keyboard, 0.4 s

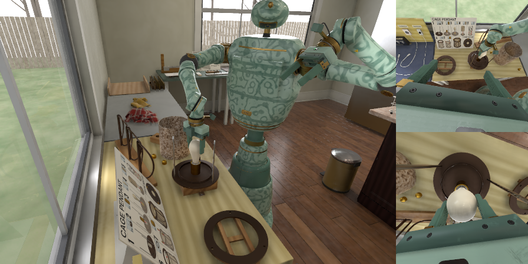R 0 512 853, 1 100 0, 73 -1 -68, 61. L 312 167 728, -72 68 -15, -10 10 99, 110. Base. Camera 698, 1 45 89, 100 -2 0

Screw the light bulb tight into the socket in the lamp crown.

R> e47 x2
